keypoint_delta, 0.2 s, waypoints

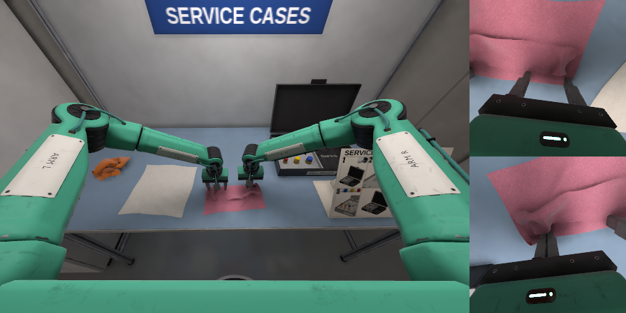R 71 648 432, 1 100 0, -100 1 -2, 2. L -85 647 417, 0 100 1, -100 0 -2, 69. Base. Head 0 46. Camera 662, 0 72 69, 100 0 0

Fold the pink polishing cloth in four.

R501504500495500500504500500 L500504500 B500500500
